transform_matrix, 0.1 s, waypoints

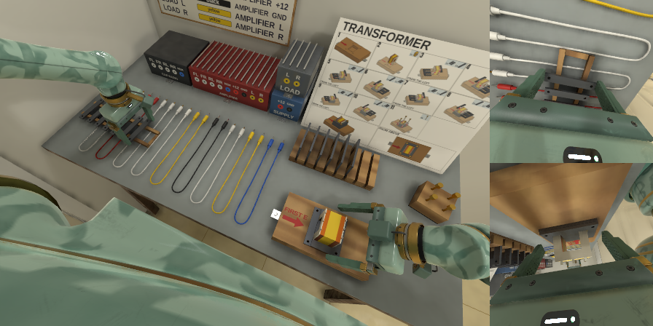R 329 -107 62, -1 71 -70, -100 -3 -2, 110. L 388 510 32, 0 0 -100, -100 6 0, 95. Base. Head 25 60. Camera 128 29 576, 46 22 -86, 43 -90 0
right matrix: 0.040 -0.999 -0.007 0.329 -0.700 -0.033 0.713 -0.107 -0.713 -0.023 -0.701 0.062; gripper: 0.110
left matrix: -0.056 -0.998 -0.004 0.388 -0.998 0.056 -0.002 0.510 0.002 0.004 -1.000 0.032; gripper: 0.095
base: 0.000 0.000 0.000
head: 0.442 1.039

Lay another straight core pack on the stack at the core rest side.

right matrix: 0.531 -0.848 -0.005 0.351 -0.555 -0.352 0.754 -0.108 -0.641 -0.397 -0.657 0.122
left matrix: -0.386 -0.923 -0.003 0.378 -0.923 0.386 0.000 0.438 0.001 0.003 -1.000 0.062; gripper: 0.085
head: 0.444 1.037
